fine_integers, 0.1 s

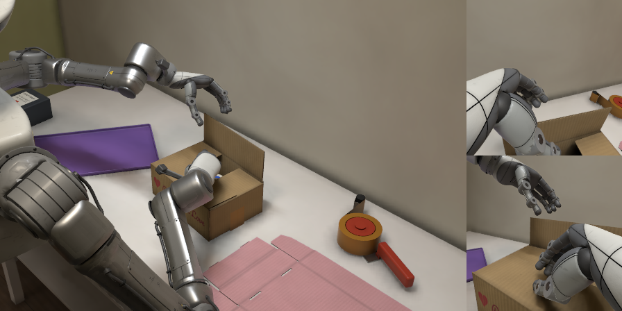R 556 16 125, 14 67 -73, 90 22 37, 15, tips 16 35 134, 25 67 136, 6 67 135, -11 68 131. L 676 80 232, 6 -64 -77, -100 1 -8, 72, tips 11 -7 135, 25 -94 136, 6 -95 135, -11 -97 131. Base. Camera -207 -1058 1046, 54 64 -55, 77 -64 1
55573,1633,12544,-15192,-22143,-9822,1510,1610,3549,13380,2515,6699,13587,628,6657,13532,-1136,6782,13136,67629,8002,23151,18067,-18774,7409,7156,1133,-678,13484,2500,-9436,13572,644,-9471,13550,-1102,-9691,13125,0,0,0

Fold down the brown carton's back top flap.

55584,1698,11950,-15208,-22144,-9773,2169,1513,2929,13502,2483,6676,13565,629,6631,13537,-1144,6806,13221,67677,8033,22652,18066,-18769,7408,7381,1095,-837,13412,2447,-9238,13569,645,-9460,13549,-1107,-9671,13126,-11,8,-2
